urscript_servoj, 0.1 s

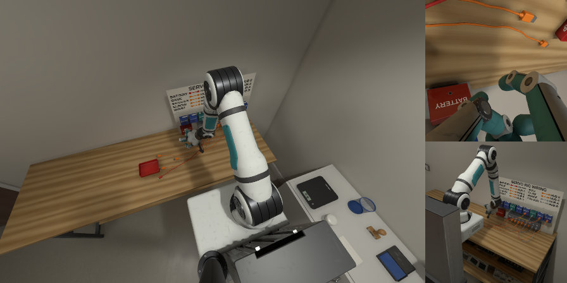R joints -2 47 116 -68 -32 22, 601 148 125, 41 51 -75, 46 60 66, 36, tips 0 28 100, 18 -5 147, 16 20 108, -15 19 106, -18 -5 146. Torso joints 875. Camera 10 164 949, 53 -19 -83, -33 -95 0
servoj([-0.0410, 0.8264, 2.0306, -1.1800, -0.5664, 0.3912])
rq_move(197)
set_thumb([0.000, 0.028, 0.100])
set_index([0.018, -0.005, 0.147])
set_middle([0.016, 0.020, 0.108])
set_ring([-0.015, 0.019, 0.106])
set_little([-0.018, -0.005, 0.146])
set_torso([0.875])

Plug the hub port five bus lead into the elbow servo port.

servoj([-0.0941, 0.9027, 1.9451, -1.4314, -0.6231, 0.4421])
set_index([0.017, -0.005, 0.147])
set_middle([0.016, 0.021, 0.107])
set_ring([-0.015, 0.019, 0.107])
set_little([-0.018, -0.004, 0.146])
